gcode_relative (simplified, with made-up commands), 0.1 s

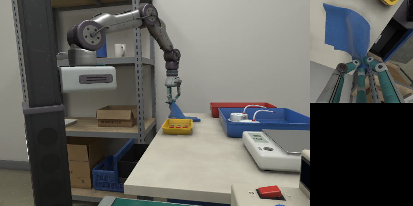R 493 63 843, -1 0 -100, -70 72 1, 0, tips 0 -5 123, 8 4 125, -5 3 123. Camera -153 -757 987, 54 83 -14, 83 -55 -3

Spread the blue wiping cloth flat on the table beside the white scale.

G91 G1 X-0.2 Y0.0 Z2.5 A0.0 B0.0 C0.0 S5.0
M100 (thumb) 0.0 -2.1 2.1
M100 (index) 3.1 1.1 3.2
M100 (middle) -3.1 2.0 3.1
